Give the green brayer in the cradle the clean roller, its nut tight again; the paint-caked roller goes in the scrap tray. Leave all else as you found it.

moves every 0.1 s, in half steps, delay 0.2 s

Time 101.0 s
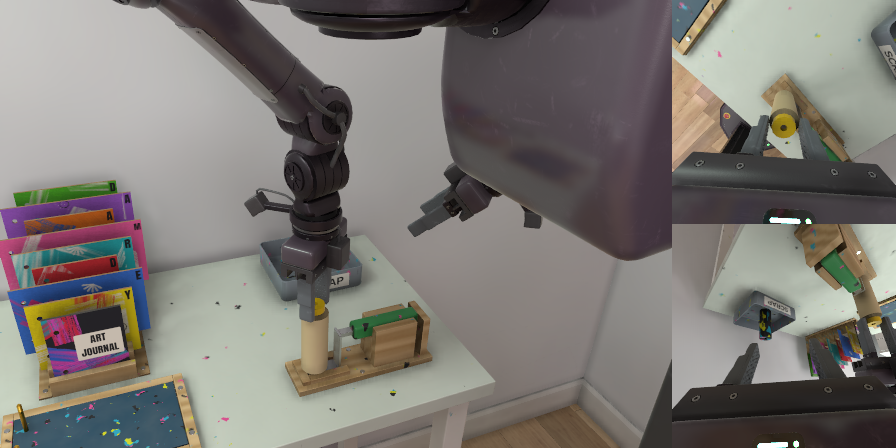C529 R534619459433570527463500407064e641523450 L495637424500600500541500591038e455515389

L498498496500478500500
L498498496500452500500
L498500496500424500500
L500500497500404500500
L500500497500396500500
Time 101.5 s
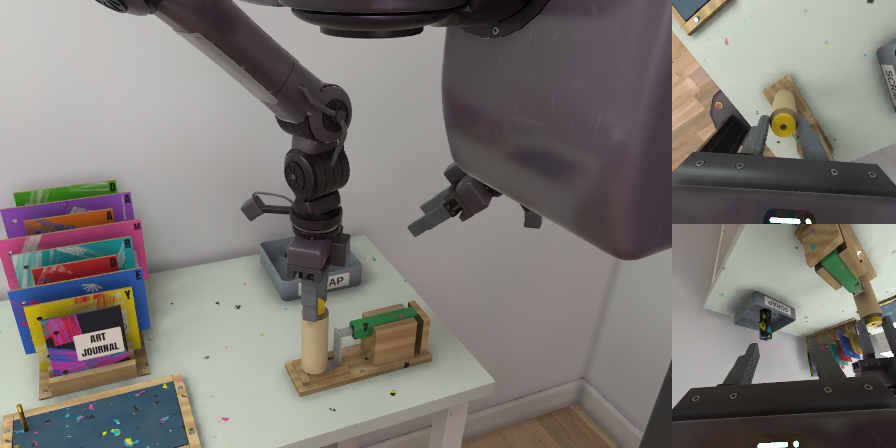C529 R534619459434570527463500407064e641523450 L495637424500600500508500600038e453518387

L499500499500394500500
L500498497500394500500
L500498497501394501500
L497500497501394501500
L500500497500394500500
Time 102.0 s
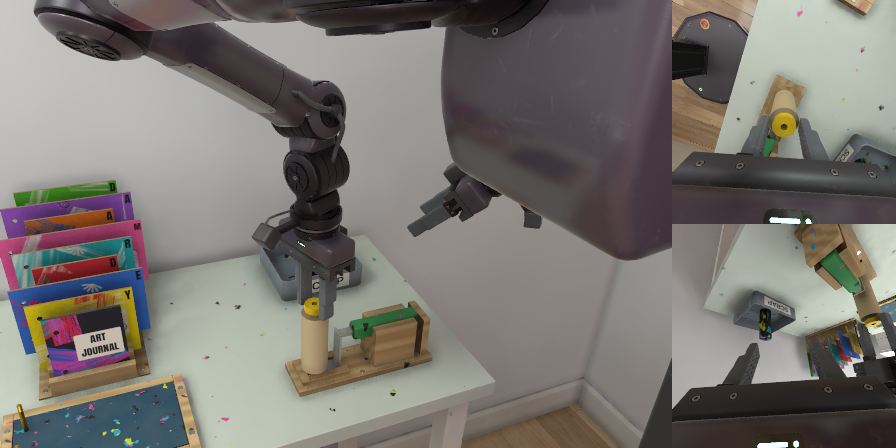C529 R534619459434570527463500407064e641523450 L495637424500600500420500560038e450527381

L500498497500394500500
L500498497500396500500
L500500497500396500500e501522487
L500500497501394501500
L500498497501394501500
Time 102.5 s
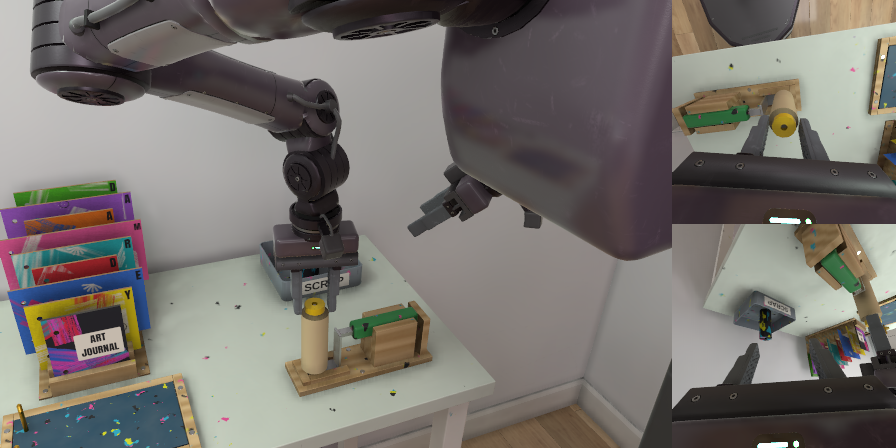C529 R534619459434570527463500407064e641523450 L495637424500600500407500464038e449535376

L500500497500394500500
L500500497500394500500
L500498497500394500500
L499498499500394500500
L500500497500398500500e505518491
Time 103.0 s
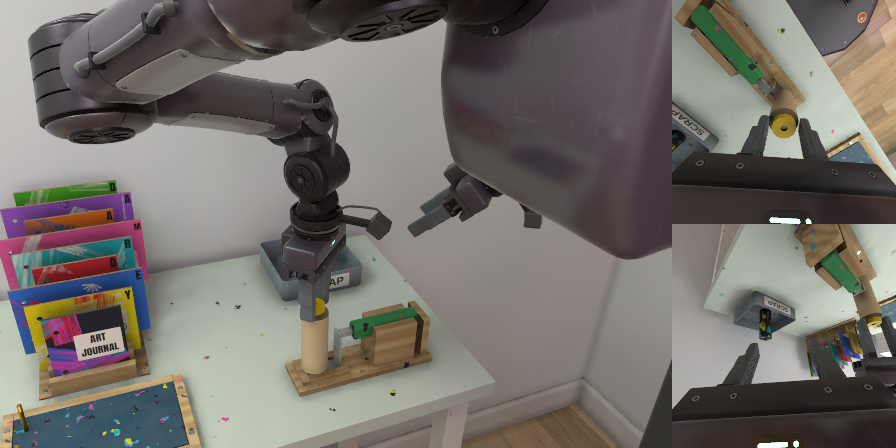C529 R534619459434570527463500407064e641523450 L495637424500600500472500404038e450541372

L500500497500416500500
L500498497500440500500
L500498497500468500500
hold
hold
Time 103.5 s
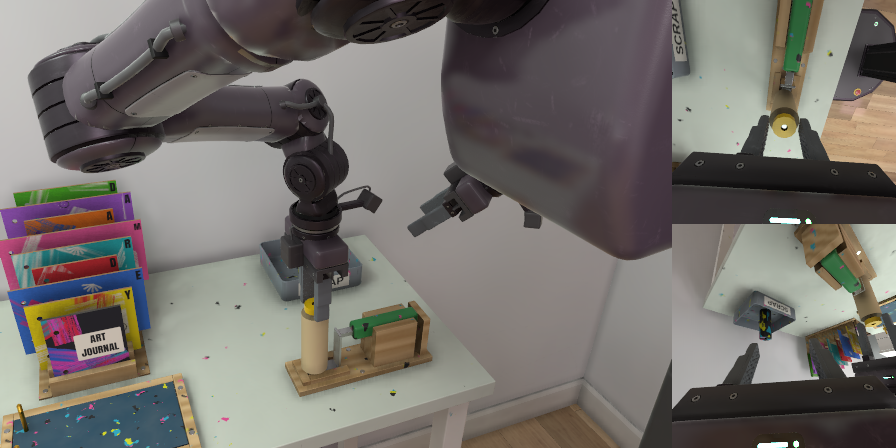C529 R534619459434570527463500407064e641523450 L495637424500600500547500412038e451546369

L500498497500502500462
hold
hold
hold
hold
hold
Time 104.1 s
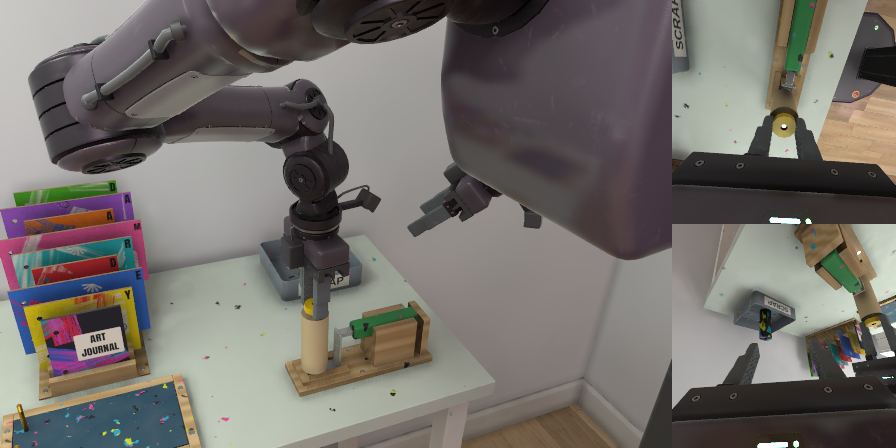C529 R534619459434570527463500407064e641523450 L495637424500600499548500412027e451546369

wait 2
L500500497500542500500
L500500497500584500500
L500500497501598499500
L500500497501598499500
L500500497500600500500
L500500497500600500500e498472520
